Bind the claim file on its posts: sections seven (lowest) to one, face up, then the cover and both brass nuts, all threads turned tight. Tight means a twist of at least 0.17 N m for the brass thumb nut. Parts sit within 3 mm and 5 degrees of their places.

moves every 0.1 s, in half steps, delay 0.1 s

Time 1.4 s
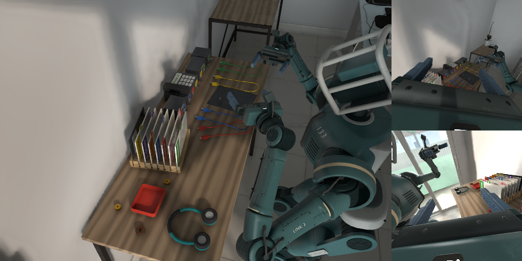C545 R567700538450507414414504551110e638752559 L535665456470508595594516529110e535711350

hold
R500496500 L500496500
R500484500e500484500 L500484500e500484500
R500468500e500468500 L500468500e502468499
R500454500e500454500 L500454500e500456500
R500446500e497450505 L500446500e497448503
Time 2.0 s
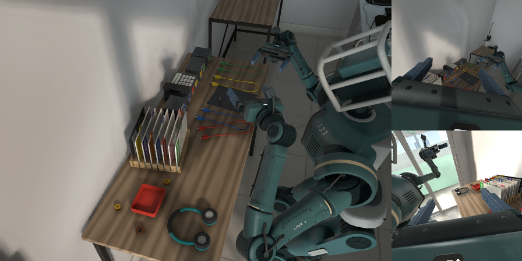C545 R567695538450507414414504551110e638749560 L535660456470508595594516529110e535708351

R500450500e499452504 L500450500e497452503
R500454500e499456503 L500454500e499456503
R500458500e500458500 L500458500e500458500
R500460500e499460498 L500460500e502460499
R500460500e501460497 L500460500e500460500
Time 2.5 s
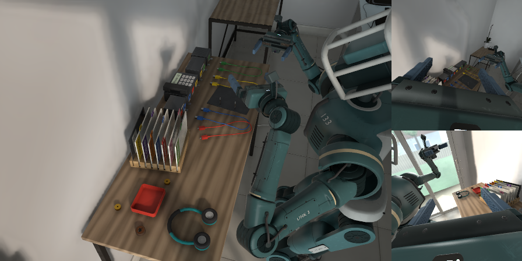C545 R567683538450507414414505551110e638737561 L535648456470508595594516529110e534696351

R500458500e500456500 L500456500e500456500
R500460500e502458499 L500458500e502458499
R500470500e502464493 L500470500e504466494
R500484500e502480493 L500484500e504480494
L500496500
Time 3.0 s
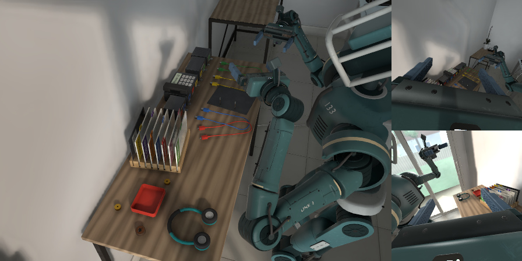C545 R567673538450507414414504550110e638726560 L535638456470508595594516529110e535685351

hold
hold
hold
hold
B501499505
B503498517
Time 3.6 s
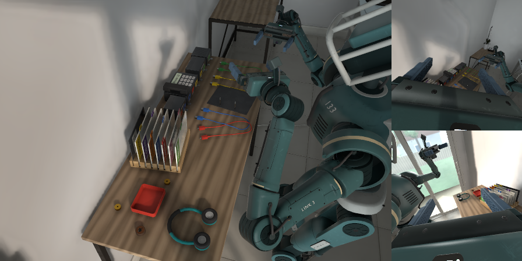C545 R567673538450507414414505550110e638725559 L535638456470508595594516529110e535685350

B506497532
B508496546
B510495557
B512495566
B514494573
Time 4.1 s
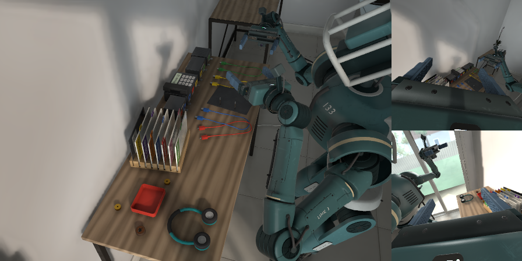C545 R551673530463507407407504537110e621725562 L531638445456508589589516542110e545684342

B515494577
B514493578
B514494576
B513494571
B512495563
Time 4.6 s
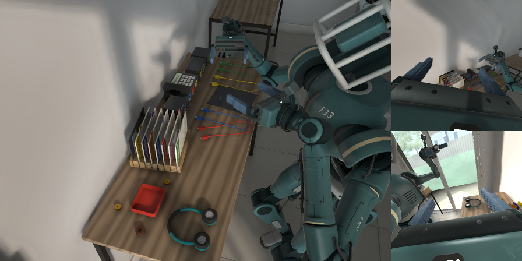C545 R523673510490507401401504510110e582725560 L528638423433508574574516565110e568684328

B509495552
B507496540
B505498526
B502499512
hold
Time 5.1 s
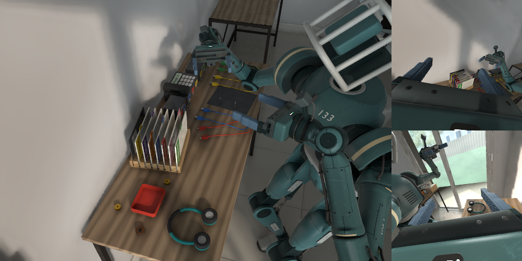C545 R510673496505507400400505495110e559725553 L528638410423508563563516576110e585684322

hold
hold
hold
hold
hold
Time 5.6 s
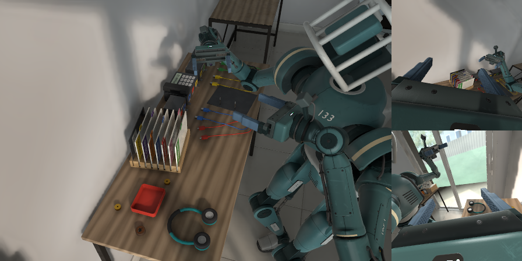C545 R511673496505507400400505495110e558725553 L528638410423508563563516576110e586684322

R496506508503502503460
R490518516509504508460
R483538526516510516460
R478560535522512522460
R470582543530516528460
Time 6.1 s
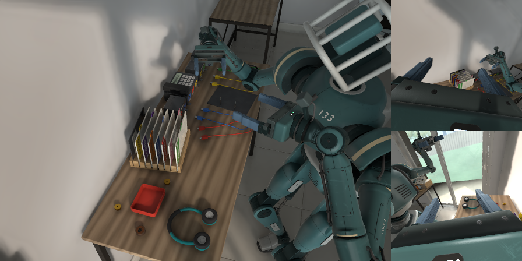C545 R508679500499515401400497500082e559725554 L528638410423508563563516576110e586684322

R466594551534520533460
R463598554536520532460e545510508
R461598553535518529460e550502517
R454596553530516515464e535494518
R450594552523514501500e514492512
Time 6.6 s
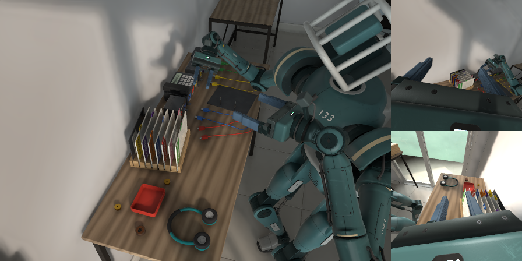C545 R499703513477540411405469511037e569728556 L529638410423508563563516576110e586684322

R445590550517510482500e492482513
R441586545511510469500e471472516
R444576540507508462500e459466516
R451568535505508463500
R463546523504506473500
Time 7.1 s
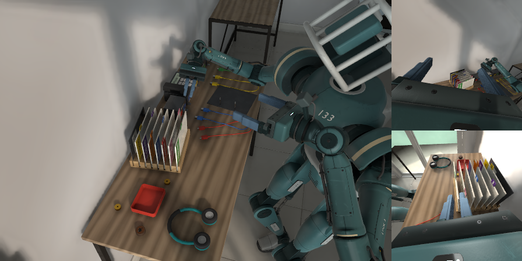C545 R485725525481554418402489515015e566723559 L528638410423508563563516576110e586684322

R474524511501504485500
R486510502501502491500
R492504501
hold
hold
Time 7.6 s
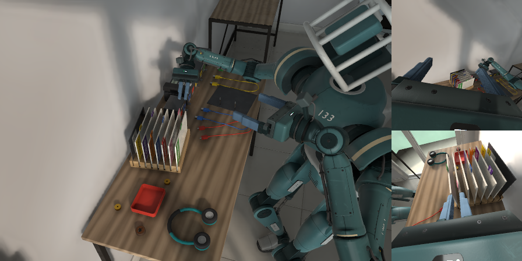C545 R480730527486557419402500518015e560719560 L528638410423508563563516576110e586684322

hold
R495510491
R490522482501500497500
R487534473
R484538465501498497500
R486538458
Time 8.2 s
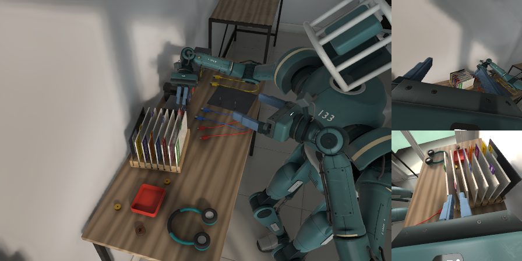C545 R478735523486558420402501518015e558720558 L528638410423508563563516576110e586684322

R489536455
R493530460
R496522470
R499512484
hold
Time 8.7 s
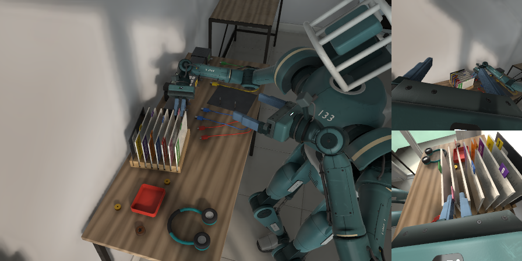C545 R476743514487558420401502517015e557724554 L528638410423508563563516576110e586684322

hold
hold
R500500500500500500485
hold
hold
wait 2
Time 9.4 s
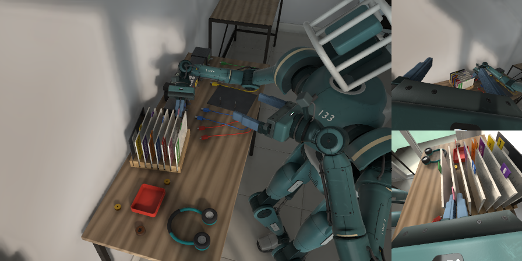C545 R476743513487558420401502517005e557724554 L528638410423508563563516576110e586684322

hold
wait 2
R508500498501504502500
R518500496501510504500
R529500493501514504500
R535500491501518502500e558524502
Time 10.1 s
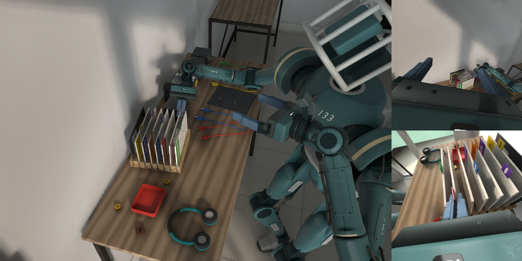C545 R478743513483559421402498520005e560725554 L528638410423508563563516576110e586684322

R531500492500518500500
R523500493500514500500
R511500494
hold
hold
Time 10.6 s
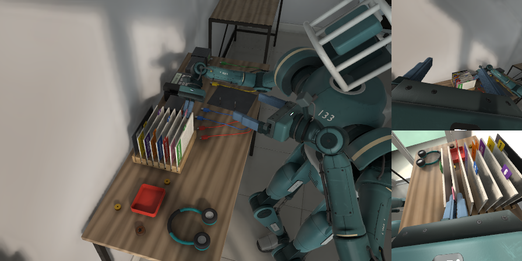C545 R484743512474559424405498531005e571729555 L528638410423508563563516576110e586685322

hold
hold
hold
hold
R499498498
R499494498
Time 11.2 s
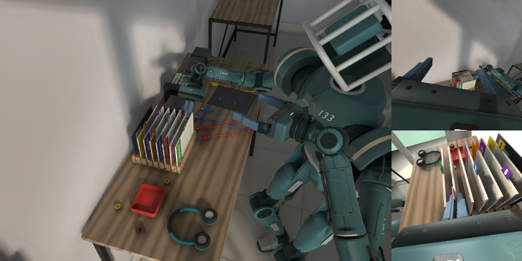C545 R484743512474559424405498531005e571729555 L528638410423508563563516576110e586684322

R499480498
R499466498
R502456499
R502452499
R503442501498500501500
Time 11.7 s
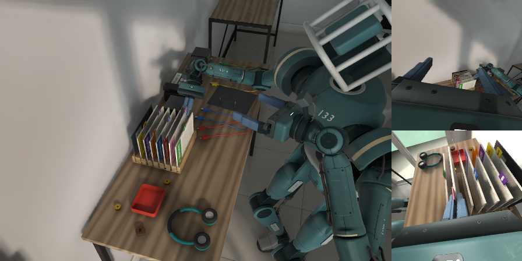C545 R484738511474559424405498531005e570727556 L528638410423508563563516576110e586684322

R501432504
R501414508
R501400510
R502392512
R502390512498502501500e466454518
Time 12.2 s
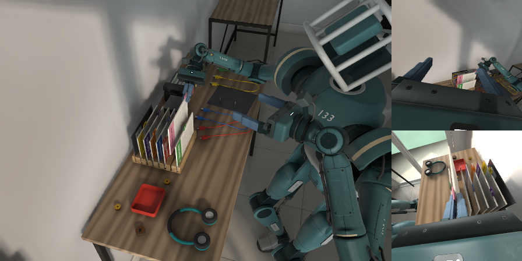C545 R484718513474559424405498531005e565720561 L528638410423508563563516576110e586684322

R503390516496504499500
R509396522493508498500
R523422537487518494500
R538452551480530492500
R550484562475538487500
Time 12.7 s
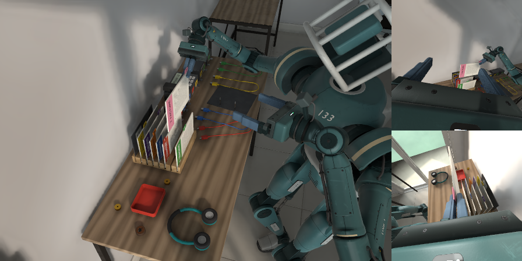C545 R486692518469556423407501538005e560710566 L528638410423508563563516576110e586684322

R555502566470542485500
R558514567467544483500
R560522569468544485500e573566466
R564528565466542486500e586556466
R567534564463540485500e585554457
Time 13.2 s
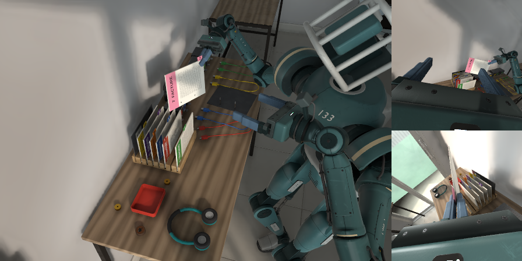C545 R500691535447542426428525565005e575726559 L528638410423508563563516576110e586685322

R567542564461538485500
R567550562462538487500
R568556560462538487500e594536440
R569558557463536489500e596526439
R571562555461534490500
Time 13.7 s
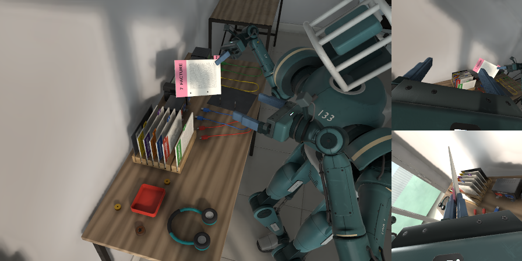C545 R518702551427527437458555572005e596738546 L528638410423508563563516576110e586684322

R567566552461532492500
R565568550461530492500
R567568550463530491500
R567570552463530491500
R567570552461530492500
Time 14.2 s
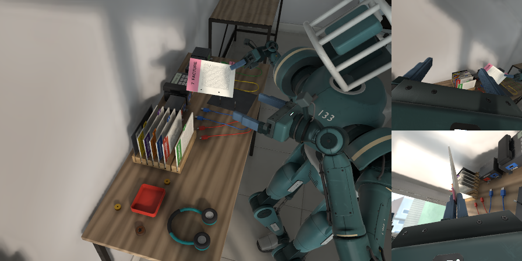C545 R536719565413515454483580557005e612743529 L528638410423508563563516576110e586684322

R567570550462530493500e524504458
R567570550464530493500e520502464
R567570550464530493500e518498473
R566572548466528492500e517496482
R559578538475520494500e511498488
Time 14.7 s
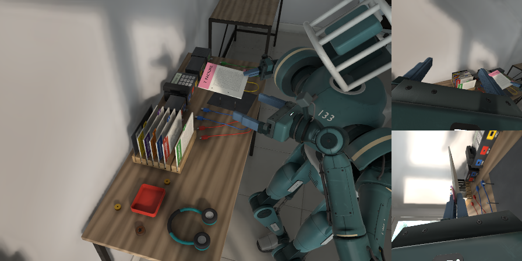C545 R553738578404509475502596529005e619744518 L528638410423508563563516576110e586684322

R548578524484512497500
R533566512491506499500
R521548506
R509524501
R502506499
